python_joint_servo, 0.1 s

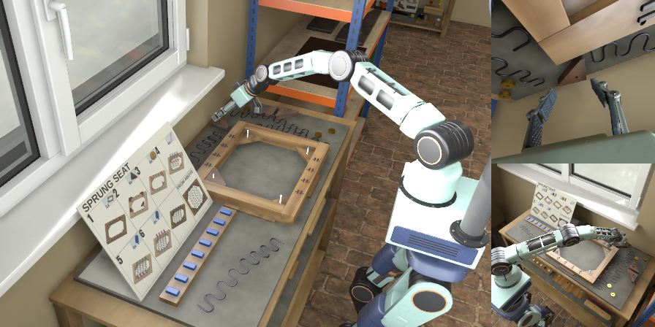R joints 35 75 13 48 9 20 -33, 787 -366 72, 63 -12 -77, 18 98 0, 83. Torso joints 410. Base. Camera 138 1141 1070, 27 -75 -60, -93 -38 5
arm.servo_j([0.615, 1.313, 0.233, 0.841, 0.159, 0.355, -0.582])
arm.gripper.move(0.083)
torso.move(0.410)
base.move(0.000, 0.000, 0.000)

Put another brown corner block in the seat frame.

arm.servo_j([0.604, 1.347, 0.226, 0.783, 0.158, 0.377, -0.575])
